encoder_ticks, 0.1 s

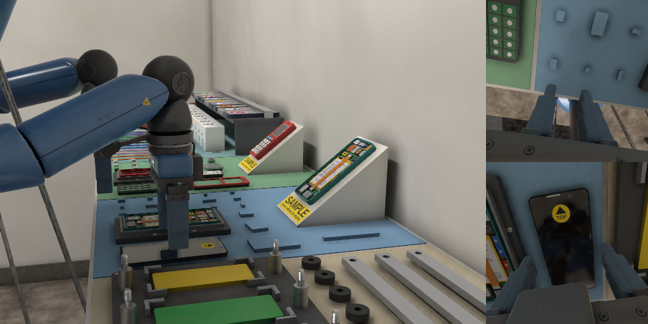R joints -25 -18 129 0 -111 21, 292 -115 34, 0 0 -100, 7 -100 0, 84. L joints -26 -39 142 0 -103 -153, 186 162 39, 0 0 -100, 1 -100 0, 30. Torso joints 699. Base. Camera 224 -891 314, 22 95 -22, 97 -23 0
1761,1848,3513,2050,781,2290,84,1748,1604,3660,2050,882,308,30,699,0,0,2048

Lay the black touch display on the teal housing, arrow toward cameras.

1763,1845,3513,2050,785,2303,84,1748,1604,3660,2050,882,308,30,699,0,0,2048
